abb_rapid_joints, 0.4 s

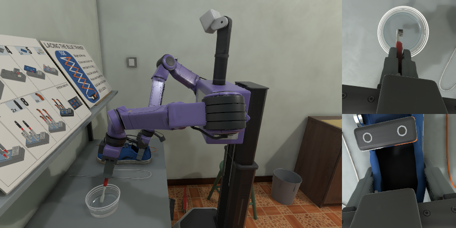R joints 128 -9 38 108 -69 -40 115, 442 1 45, 29 -2 -96, -8 -100 0, 72. L joints 137 64 37 112 -66 -76 65, 515 331 161, 26 3 -97, 4 -100 -2, 9. Torso joints 739. Base. Camera 321 885 567, -4 -95 -31, -100 4 2
T_ROB_R: MoveAbsJ [128.3,-8.6,38.4,108.5,-69.1,-39.7,115.3], vmax, fine, tool0;
T_ROB_R: g_MoveTo 72.3;
T_ROB_L: MoveAbsJ [137.0,63.6,36.8,112.3,-65.8,-75.6,65.0], vmax, fine, tool0;
T_ROB_L: g_MoveTo 9.0;
Set_torso [738.7];
Set_base [0.0,0.0,0.0];

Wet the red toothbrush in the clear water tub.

T_ROB_R: MoveAbsJ [128.3,-8.7,38.5,108.4,-69.1,-39.8,115.2], vmax, fine, tool0;
T_ROB_R: g_MoveTo 62.5;
T_ROB_L: MoveAbsJ [140.9,63.8,38.1,112.0,-60.5,-81.1,65.4], vmax, fine, tool0;
T_ROB_L: g_MoveTo 0.0;
